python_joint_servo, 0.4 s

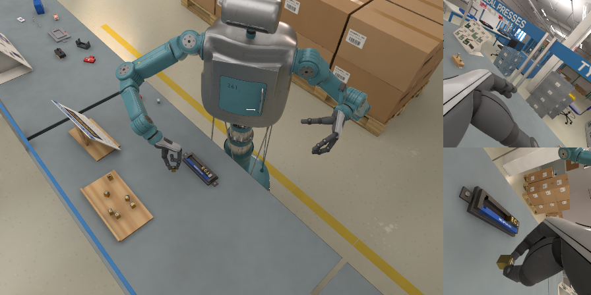R joints 47 58 -53 103 99 -55 -94, 467 -209 84, 47 17 -86, -34 94 0, 5, tips 15 32 124, 15 61 126, 6 44 65. L joints 1 52 36 139 78 -61 88, 417 281 384, 39 -89 -25, -90 -42 8, 96, tips 15 12 123, 21 -106 124, 4 -106 125. Torso joints 357. Base. Camera 1203 133 1251, -60 -12 -79, -23 97 3
right.servo_j([0.822, 1.009, -0.926, 1.802, 1.729, -0.965, -1.633])
right.gripper.move(0.005)
right.move_thumb(0.015, 0.032, 0.124)
right.move_index(0.015, 0.061, 0.126)
right.move_middle(0.006, 0.044, 0.065)
left.servo_j([0.025, 0.915, 0.628, 2.421, 1.366, -1.065, 1.531])
left.gripper.move(0.096)
left.move_thumb(0.015, 0.012, 0.123)
left.move_index(0.021, -0.106, 0.124)
left.move_middle(0.004, -0.106, 0.125)
torso.move(0.357)
base.move(0.000, 0.000, 0.000)

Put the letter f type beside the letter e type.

right.servo_j([0.902, 0.856, -1.017, 1.804, 1.815, -1.216, -1.899])
right.gripper.move(0.000)
right.move_thumb(0.016, 0.041, 0.122)
right.move_index(0.016, 0.052, 0.124)
left.servo_j([0.024, 0.914, 0.627, 2.422, 1.365, -1.064, 1.530])
